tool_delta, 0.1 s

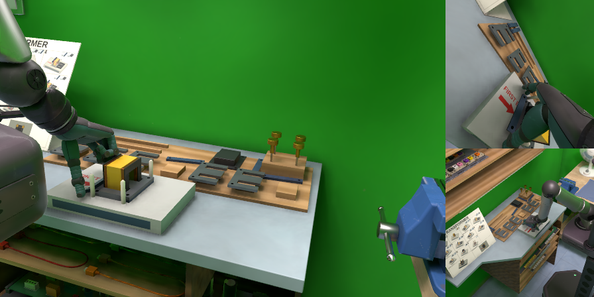R -225 317 650, 33 94 -9, 21 2 98, 96, tips 15 -12 123, 23 120 117, 4 115 124, -10 40 66, -21 39 59. Base. Camera 361, 2 34 94, 100 -6 0

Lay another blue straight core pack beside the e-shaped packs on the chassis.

R510500494499512496500t500500500i499500500m500500500r500500500l500500500 B500500500
